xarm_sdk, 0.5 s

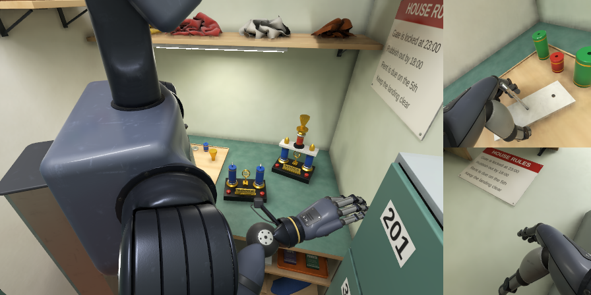R 469 -83 1138, 84 -2 -54, 54 -2 84, 96, tips 15 -12 123, 21 106 124, 4 106 125, -13 107 122, -28 104 102. L 97 735 850, 13 15 -98, 77 -64 0, 68, tips 14 -5 124, 24 -88 125, 6 -88 125, -10 -41 66, -21 -40 59. Base. Camera 78 -361 1602, 24 80 -55, 96 -29 -1
right.set_servo_cartesian([468.8, -83.2, 1138.3, 122.4, 0.0, 88.4])
right.set_gripper_position(850)
right.move_thumb(15.0, -12.1, 123.0)
right.move_index(21.1, 105.7, 124.2)
right.move_middle(3.9, 106.4, 125.3)
right.move_ring(-12.5, 106.7, 121.6)
right.move_little(-28.2, 104.4, 102.2)
left.set_servo_cartesian([97.0, 735.3, 849.6, 179.9, -11.3, 50.0])
left.set_gripper_position(604)
left.move_thumb(14.5, -5.1, 124.2)
left.move_index(24.2, -88.5, 125.4)
left.move_middle(6.1, -88.2, 125.2)
left.move_ring(-9.9, -40.7, 65.8)
left.move_little(-21.2, -39.6, 59.2)
base.move(0.0, 0.0, 0.0)

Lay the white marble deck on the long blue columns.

right.set_servo_cartesian([468.7, -83.3, 1138.3, 122.4, 0.0, 88.4])
right.move_thumb(14.9, -12.0, 123.1)
right.move_index(21.1, 105.6, 124.3)
right.move_middle(3.9, 106.3, 125.3)
right.move_ring(-12.6, 106.7, 121.6)
right.move_little(-28.2, 104.3, 102.2)
left.set_servo_cartesian([97.0, 735.6, 823.8, 180.0, -11.5, 50.1])
left.set_gripper_position(603)
left.move_thumb(14.5, -4.7, 124.1)
left.move_index(24.1, -88.2, 125.3)
left.move_middle(6.1, -88.6, 125.1)
left.move_little(-20.9, -39.6, 59.3)
base.move(0.0, 0.1, 0.0)
